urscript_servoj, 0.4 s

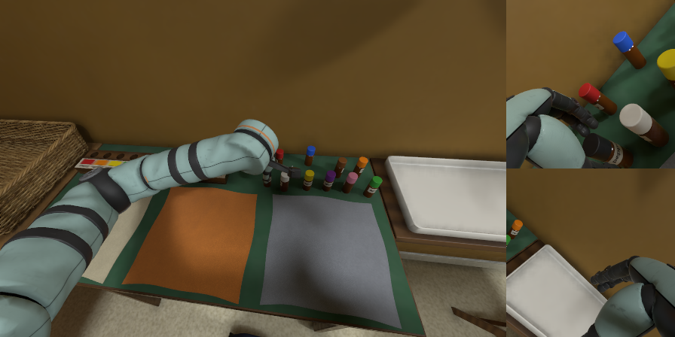R joints -4 96 53 125 -120 102 -173, 423 -369 257, 0 0 -100, 100 0 0, 81, tips 13 -10 103, 18 89 104, 3 90 105. L joints 73 40 -50 112 75 -118 111, 552 66 58, 1 -1 -100, -100 1 -1, 42, tips 13 -12 105, 18 -66 105, 4 -67 105. Torso joints 142. Base. Head 12 34. Camera 217 16 466, 63 17 -76, 19 -98 -5
servoj([-0.0782, 1.6815, 0.9294, 2.1772, -2.0920, 1.7769, -3.0112]) # right
rq_move(0) # right
set_thumb([0.013, -0.010, 0.103]) # right
set_index([0.018, 0.089, 0.104]) # right
set_middle([0.003, 0.090, 0.105]) # right
servoj([1.2670, 0.6927, -0.8755, 1.9572, 1.3169, -2.0632, 1.9337]) # left
rq_move(122) # left
set_thumb([0.013, -0.012, 0.105]) # left
set_index([0.018, -0.066, 0.105]) # left
set_middle([0.004, -0.067, 0.105]) # left
set_torso([0.142])
set_base([0.000, 0.000, 0.0000])
set_head([0.2022, 0.5993])

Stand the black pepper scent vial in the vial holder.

servoj([1.2672, 0.6960, -0.8746, 1.9638, 1.3226, -2.0683, 1.9388]) # left
rq_move(121) # left
set_base([0.000, 0.000, -0.0003])
